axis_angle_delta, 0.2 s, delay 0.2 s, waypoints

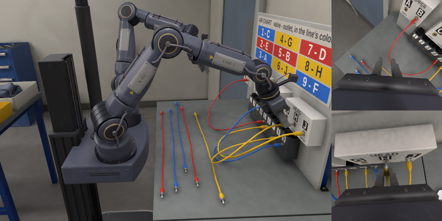R 680 -200 203, 51 0 -86, 0 -100 0, 14. L 471 294 270, 38 32 -86, 64 -77 0, 24. Base. Camera 255 -1045 639, 1 92 -40, 100 -2 -3

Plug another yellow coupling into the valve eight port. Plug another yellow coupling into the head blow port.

right position: 1.8 0.0 0.0; rotation: 0.15 0.64 -0.75 0.8; gripper: 0.0
left position: 0.1 0.0 0.0; rotation: 0.16 0.14 -0.98 0.4
base: -0.1 0.0 0.0
